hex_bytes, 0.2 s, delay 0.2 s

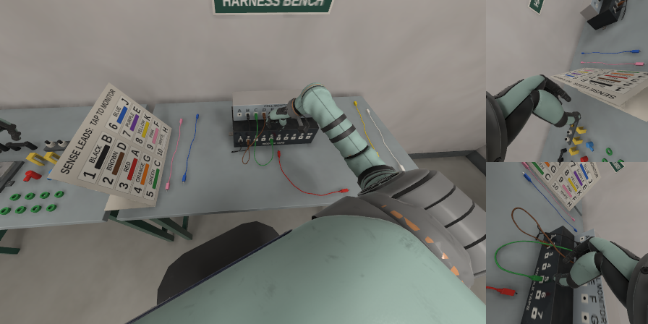R 133 466 476, 7 98 19, -92 -1 39, 15, tips 13 20 105, 13 59 105, 6 36 61. L -510 275 226, -24 97 8, -31 0 -95, 15, tips 13 -20 104, 13 -59 105, 5 -36 62. Base. Head -26 55. Camera 628, 1 83 55, 100 -1 0

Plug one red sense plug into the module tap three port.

83D54A8A4878821A20D058008008008008008008008008007FD7FC804800800800CFA800800800800800800800800800800800800800800
